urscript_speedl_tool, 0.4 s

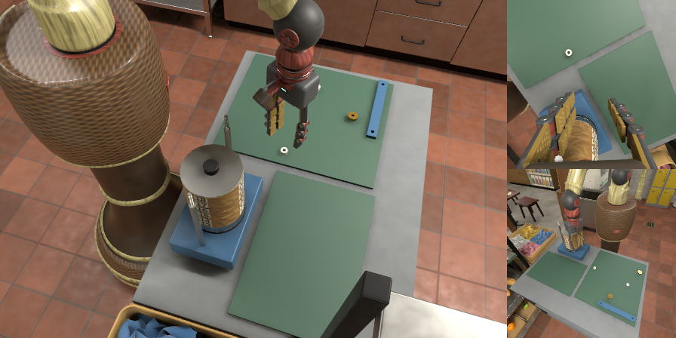R 71 709 553, 0 100 -1, 73 0 -68, 52. Base. Camera 959, 0 84 54, 100 0 0

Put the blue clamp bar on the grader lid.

speedl(in_tool([0.242, 0.030, 0.111, 0.02, -0.01, -0.27]), a=5)
rq_move(154)
set_base([0.000, 0.000, 0.000])
